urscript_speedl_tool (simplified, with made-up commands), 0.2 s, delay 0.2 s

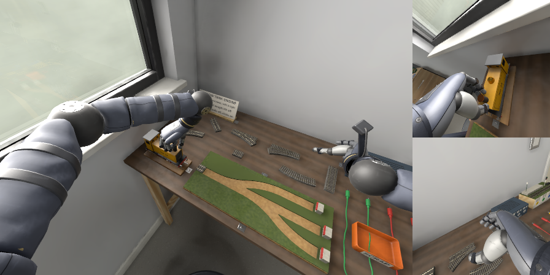R 402 423 367, -20 64 74, 97 0 26, 75, tips 15 2 124, 21 92 125, 4 92 125, -12 93 122, -28 94 107. L -122 496 433, 0 100 0, 98 0 20, 22, tips 15 -28 125, 23 -65 126, 6 -65 125, -10 -40 66, -21 -39 59. Base. Camera 614, 0 72 70, 100 0 0

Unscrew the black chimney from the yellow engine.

right: speedl(in_tool([0.000, 0.000, 0.000, 0.00, 0.00, 0.00]), a=5)
right: rq_move(54)
right: set_thumb([0.000, 0.000, 0.000])
right: set_index([0.000, 0.000, 0.000])
right: set_middle([0.000, 0.000, 0.000])
right: set_ring([0.000, 0.000, 0.000])
right: set_little([0.000, 0.000, 0.000])
left: speedl(in_tool([-0.002, -0.001, 0.001, 0.00, -0.01, 2.09]), a=5)
left: rq_move(197)
left: set_thumb([0.000, 0.000, 0.000])
left: set_index([0.000, 0.000, 0.000])
left: set_middle([0.000, 0.000, 0.000])
left: set_ring([0.000, 0.000, 0.000])
left: set_little([0.000, 0.000, 0.000])
set_base([0.000, 0.000, 0.00])
